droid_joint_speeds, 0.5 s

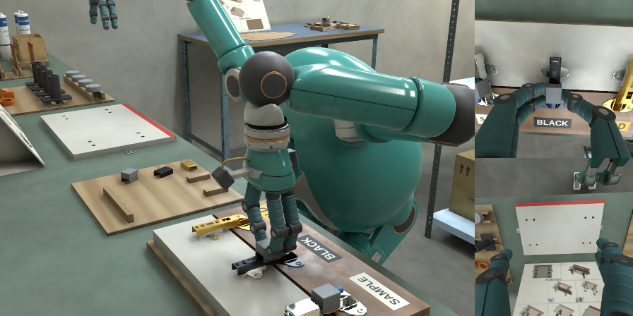R joints 28 147 13 60 -41 115 89, 422 -439 291, 0 0 -100, 0 100 0, 126, tips 0 -75 146, 12 74 147, -12 74 147. L joints 122 103 -73 91 -76 104 -73, 488 469 64, 0 2 -100, -2 -100 -2, 19, tips 0 18 145, 12 -18 146, -12 -18 146. Torso joints 302. Base. Camera 867 1034 447, -47 -81 -35, -86 51 -2

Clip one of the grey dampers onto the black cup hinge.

[-0.01, 0.01, 0.00, -0.01, 0.00, 0.00, 0.00, 0.00, 0.000, 0.000, 0.000, 0.000, 0.000, 0.000, 0.000, 0.000, 0.000, -0.06, 0.02, -0.02, 0.04, 0.00, -0.08, 0.00, 0.98, 0.000, -0.054, -0.040, 0.000, 0.045, -0.026, 0.000, 0.046, -0.028, 0.000, 0.000, 0.000, 0.000]
